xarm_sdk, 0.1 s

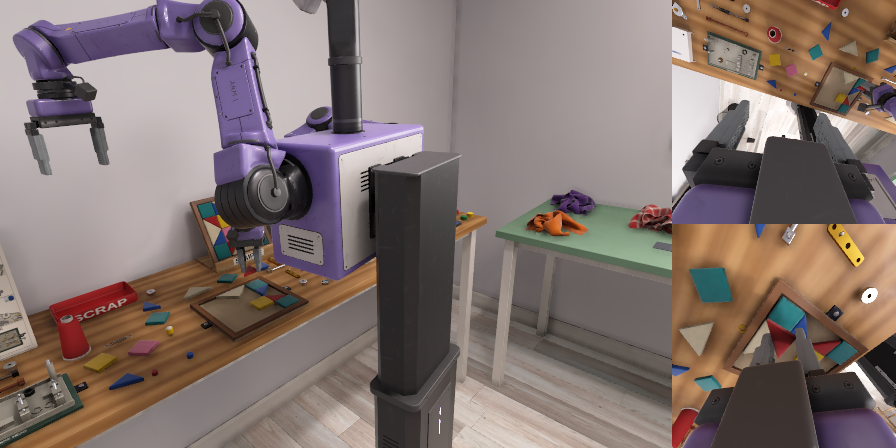R 430 -15 79, 0 -1 -100, -79 -62 1, 33. L 450 364 450, 0 0 -100, 0 -100 0, 94. Base. Camera -447 678 577, 59 -74 -33, -79 -61 -5
right.set_servo_cartesian([429.7, -14.5, 78.7, 179.4, -0.4, -51.7])
right.set_gripper_position(297)
left.set_servo_cartesian([450.1, 363.6, 449.6, -179.9, 0.0, 0.0])
left.set_gripper_position(850)
base.move(0.0, 0.0, 0.0)

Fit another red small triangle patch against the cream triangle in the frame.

right.set_servo_cartesian([426.5, 9.5, 64.3, 180.2, 0.0, -53.3])
right.set_gripper_position(244)
left.set_servo_cartesian([449.7, 362.9, 450.0, -180.0, 0.0, -0.1])
